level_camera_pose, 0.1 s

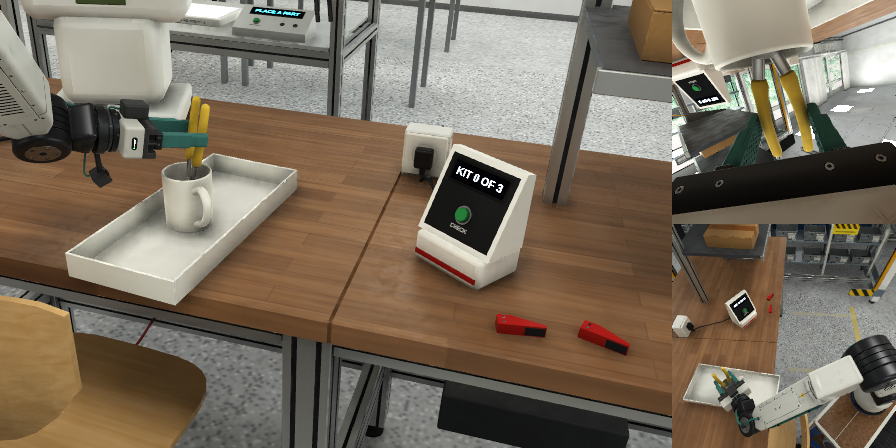R -208 388 1010, 86 18 49, -49 0 87, 54. Camera 551, 2 47 88, 100 -5 0
R448597503586518549451500587054

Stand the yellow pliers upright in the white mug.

R448603503586518549451500587044
